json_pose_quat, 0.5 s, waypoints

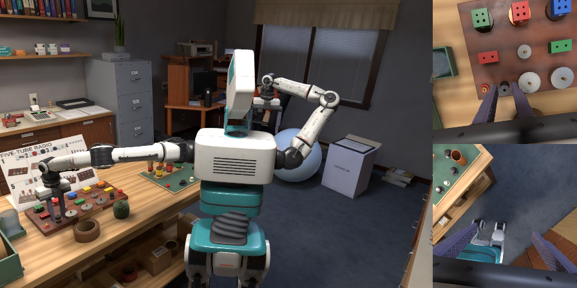R 341 -150 406, 0 0 -100, 0 -100 0, 128. L -37 773 56, 0 0 -100, 80 -60 0, 32. Base. Camera -1086 44 884, 93 3 -37, 5 -100 5
{"right": {"position": [0.341, -0.150, 0.406], "rotation": [0.000, -1.000, 0.000, 0.000], "gripper": 0.128}, "left": {"position": [-0.037, 0.773, 0.056], "rotation": [0.002, -0.895, -0.447, 0.000], "gripper": 0.032}, "base": [0.000, 0.000, 0.000]}

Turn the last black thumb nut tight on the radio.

{"left": {"rotation": [0.002, -0.896, -0.444, 0.000], "gripper": 0.019}}
